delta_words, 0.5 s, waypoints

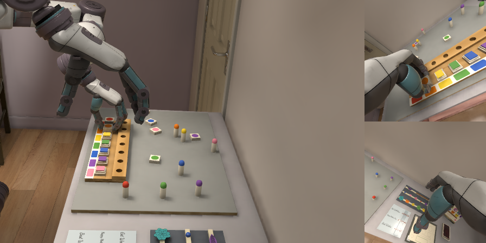R -128 332 705, 0 100 0, 100 0 7, 119, tips 21 -14 152, 30 130 154, 6 130 155. L -212 672 1300, 1 100 0, -100 1 -6, 26, tips 21 -34 153, 33 -81 154, 9 -81 153. Base. Camera 722, 3 44 90, 100 -8 0

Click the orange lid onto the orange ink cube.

R right 2 down 1 tipaway 0t500500500 L right 0 tipleft 1 open 4t500503500i500498500m500498500 B500500500
